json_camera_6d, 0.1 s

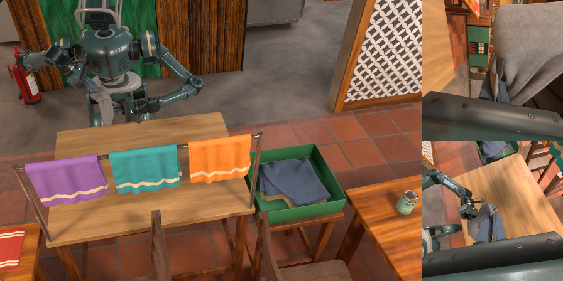R -475 -215 1640, 63 53 56, 6 69 -73, 5. L -486 -135 1880, -97 16 -16, -4 -82 -57, 4. Base. Camera 2242, 1 -72 -69
{"right": {"position": [-0.475, -0.215, 1.640], "rotation": [0.770, -0.496, -0.401, 0.065, 0.686, -0.725], "gripper": 0.005}, "left": {"position": [-0.486, -0.135, 1.880], "rotation": [0.220, 0.551, -0.805, -0.041, -0.819, -0.572], "gripper": 0.004}, "base": [0.000, 0.000, 0.000]}

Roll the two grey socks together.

{"right": {"position": [-0.470, -0.204, 1.639], "rotation": [0.762, -0.520, -0.385, 0.099, 0.682, -0.725], "gripper": 0.000}, "left": {"position": [-0.486, -0.137, 1.878], "rotation": [0.216, 0.413, -0.885, -0.068, -0.897, -0.436], "gripper": 0.003}, "base": [0.000, 0.000, 0.000]}
